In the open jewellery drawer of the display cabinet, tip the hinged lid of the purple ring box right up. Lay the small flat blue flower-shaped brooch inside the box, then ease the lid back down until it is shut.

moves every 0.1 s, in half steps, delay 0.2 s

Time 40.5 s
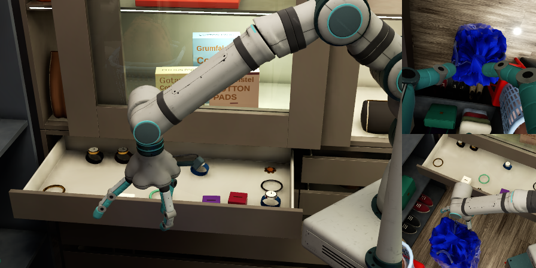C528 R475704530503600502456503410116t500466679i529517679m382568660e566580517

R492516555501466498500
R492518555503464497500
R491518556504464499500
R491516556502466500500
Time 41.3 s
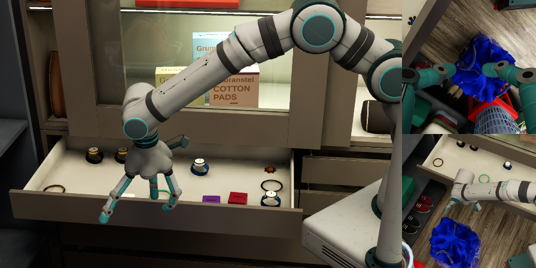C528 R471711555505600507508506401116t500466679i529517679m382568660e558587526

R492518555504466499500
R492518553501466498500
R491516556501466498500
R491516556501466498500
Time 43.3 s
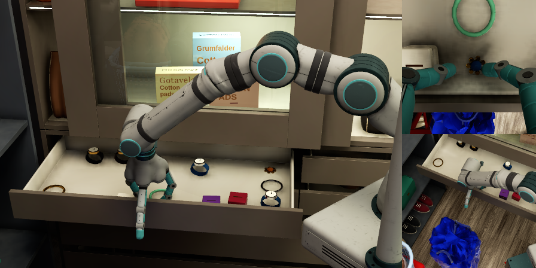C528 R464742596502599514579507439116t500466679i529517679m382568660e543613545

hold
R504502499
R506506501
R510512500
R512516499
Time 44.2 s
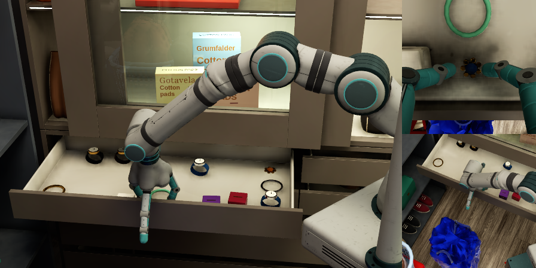C528 R467746596502599514579507439116t500466679i529517679m382568660e543614545

R500508500
R500506500
hold
hold
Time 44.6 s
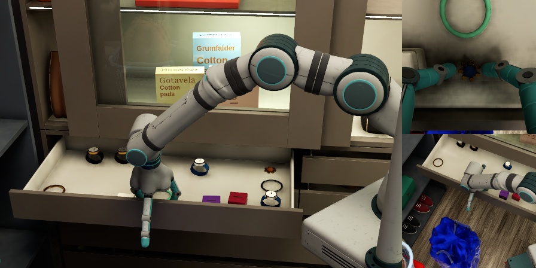C528 R467749596502599514579507439116t500466679i529517679m382568660e542615545

hold
R500502500
R500504500
R500504500
Ri500499500
Ri500499501
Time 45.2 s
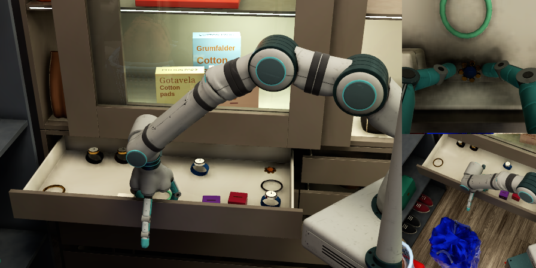C528 R467749596502599514579507439116t500466679i529517679m382568660e542616545

Ri500498501
Rt500501501
R502504500i500498501
R504502499t500501500
R508502498t500500499i501498500
R512500497t500499499
R519498495i502501500
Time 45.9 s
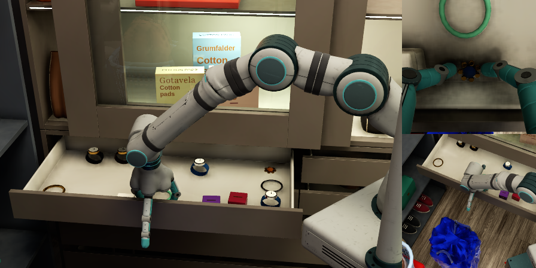C528 R467749596502599514579507439115t500467679i529516679m382568660e542615545

R523498494i502504499
R523498494
R525500494i500502500
R527498494i499500500
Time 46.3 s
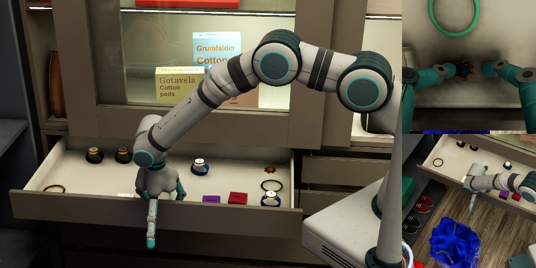C528 R472749595502599514579507439117t500466678i530517679m382568660e544612545

R529500493
R527500494t500501500i499499500
R525500494
R524500496
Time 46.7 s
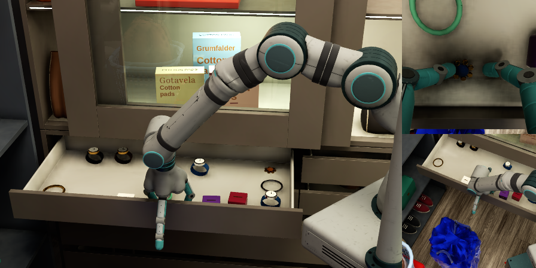C528 R478749593502599514579507439117t500466678i530518678m382568660e546608544

R518498498
R512500499
R506500499
R504500499
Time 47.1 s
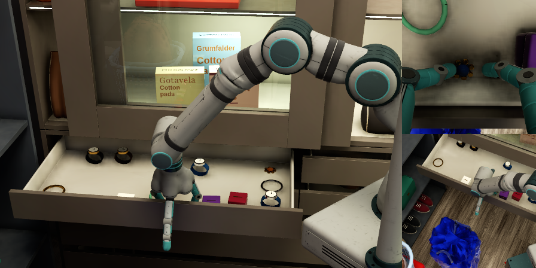C528 R482749592502599514579507439116t500466678i529517678m382568660e549605544

hold
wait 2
R502498500
R502496500
R500486502
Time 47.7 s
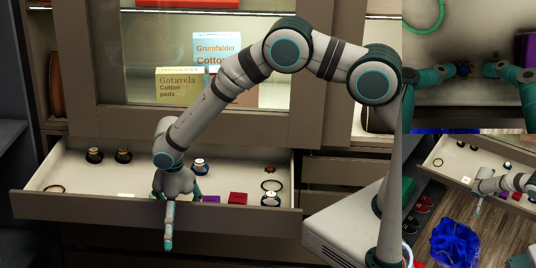C528 R483749592502599514579507439116t500466678i529517678m382568660e549605544

R499476506
R500460510
R503446512
R506432517
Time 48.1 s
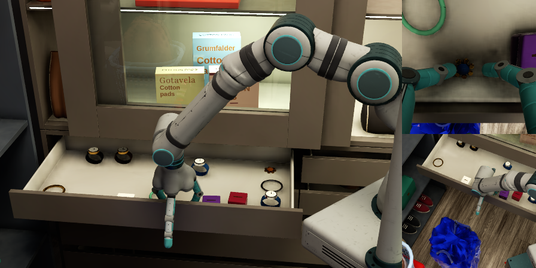C528 R483746593502599514579507439116t500466678i529517678m382568660e550603544

R515428519
R521434520
R521444518
R520460514
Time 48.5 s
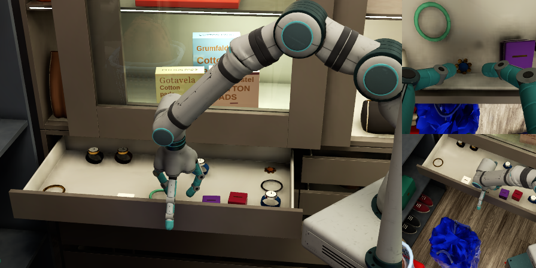C528 R485732596501599514579507439116t500466678i529517678m382568660e556595544

R512474509
R507488504
hold
hold
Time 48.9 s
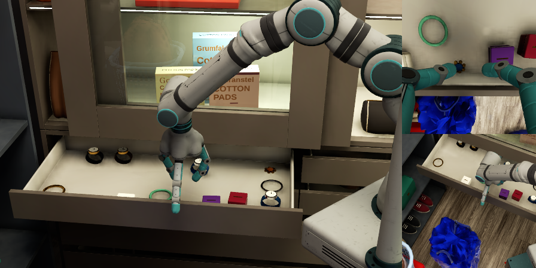C528 R489723599501599514579507439116t500466678i529517678m382568660e561590544

hold
Rt500485500i511506500m514492511
Rm517490512
Rt500489500i510506500m517490512
Rm518490510
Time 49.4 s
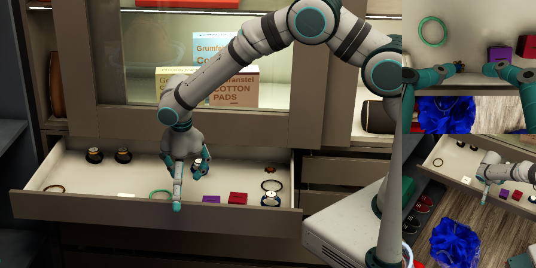C528 R489723600502599514579507439118t500463679i531518679m385567663e561589544

Rm518489508
Rm519489507
Rm519489506
Rm519489504
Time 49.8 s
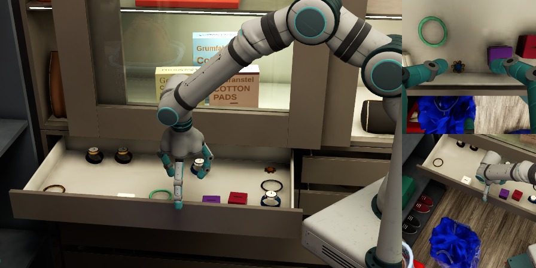C528 R489723600502599514579507439114t500452679i541524679m409553677e561589544

Rm519489503
Rm519489502
Rm517490500
Rm513493499
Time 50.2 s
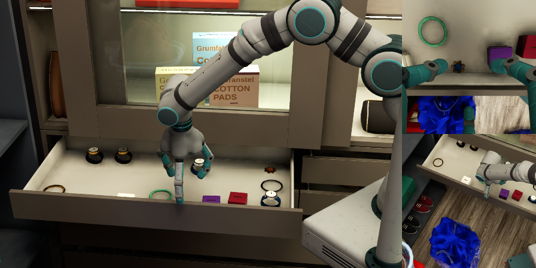C528 R489723600502599514579507439096t500452679i541524679m432539683e561589544

Rm509495498
R502500500498504500500m507496497
R506500501498510500500m506497497
R511500502496518501500m506497497
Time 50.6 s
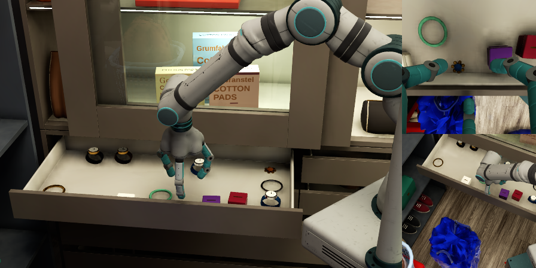C528 R489723600502599514579507439082t500452679i541524679m450529683e561589544

R515500503494524501500
R517502502494528501500
R521502501492532500500
R523502503492534500500
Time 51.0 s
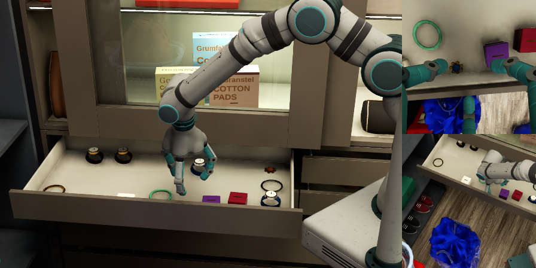C528 R491723600503599510571506430077t500452679i541524679m458525679e562589545

R521502503492534502500
R521504503492534502500
R521502503492534500500
R523502503492534500500
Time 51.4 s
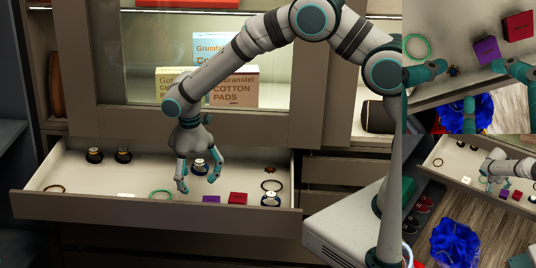C528 R496724600503600504551502414077t500452679i541524679m458524679e563589547

R523502503492534500500
R521502501492534502500
R521502503492534502500
R521504503492532500500
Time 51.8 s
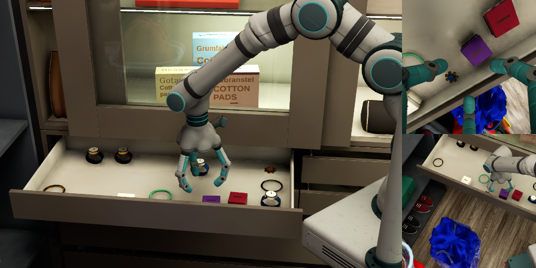C528 R501724600503600497527496404077t500452679i541524679m458524679e565588550

R521506501492530500500
R519510502492526502500
R515516501494520501500
R508516500498512500500
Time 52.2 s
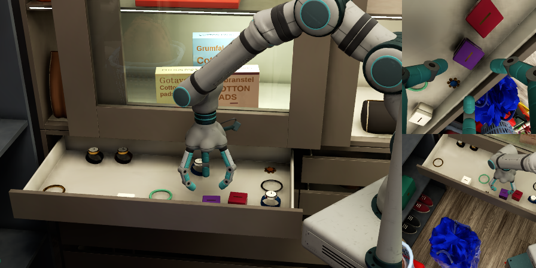C528 R505725601501600490502490400077t500452679i541524679m458524679e567588552

R504514501500506500500
hold
hold
hold
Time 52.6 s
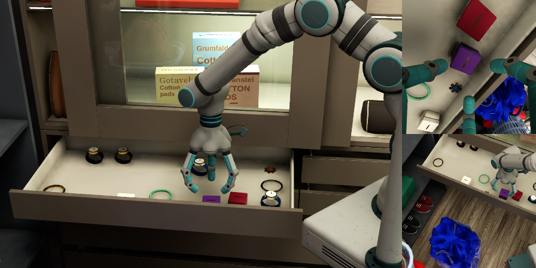C528 R507729601499599488491488401077t500452679i541524679m458524679e567589554

hold
R500506498
R500514498500498500500
R500524500
R500532500500496500500
